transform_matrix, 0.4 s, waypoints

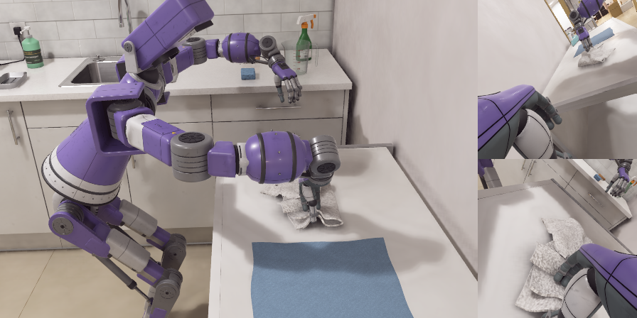R 553 -356 30, 8 -10 -99, -9 99 -10, 50, tips 15 16 124, 21 80 124, 4 81 125, -12 75 122. L 560 300 104, 12 -23 -97, -45 85 -26, 45, tips 15 -17 124, 21 -77 125, 4 -77 125, -12 -77 121. Camera 376 -1399 712, 0 89 -45, 100 -2 -3
right matrix: -0.993 -0.088 0.077 0.553 -0.095 0.991 -0.097 -0.356 -0.068 -0.103 -0.992 0.030; gripper: 0.050; thumb: 0.015 0.016 0.124; index: 0.021 0.080 0.124; middle: 0.004 0.081 0.125; ring: -0.012 0.075 0.122
left matrix: -0.885 -0.451 0.118 0.560 -0.466 0.854 -0.230 0.300 0.003 -0.259 -0.966 0.104; gripper: 0.045; thumb: 0.015 -0.017 0.124; index: 0.021 -0.077 0.125; middle: 0.004 -0.077 0.125; ring: -0.012 -0.077 0.121

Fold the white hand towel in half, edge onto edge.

right matrix: -0.993 -0.085 0.083 0.555 -0.096 0.987 -0.126 -0.386 -0.072 -0.133 -0.989 0.031; gripper: 0.046; thumb: 0.015 0.017 0.125; index: 0.021 0.078 0.126; middle: 0.004 0.077 0.125; ring: -0.012 0.078 0.121
left matrix: -0.937 -0.338 0.094 0.557 -0.350 0.912 -0.213 0.283 -0.013 -0.233 -0.972 0.107; gripper: 0.051; thumb: 0.015 -0.014 0.124; index: 0.021 -0.080 0.125; middle: 0.004 -0.080 0.125; ring: -0.012 -0.080 0.121
